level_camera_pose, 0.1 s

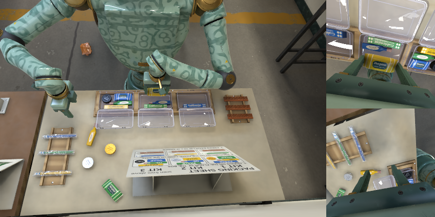R -333 751 368, 0 100 -1, -1 1 100, 60. L 16 794 487, 0 100 0, -100 0 -1, 87. Base. Camera 883, 5 89 45, 100 -6 0
R417688342500600499499501600060 L504698372500600500400500499087 B500500500

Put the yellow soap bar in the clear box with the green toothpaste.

L504698371501600500400501499076 B492499526
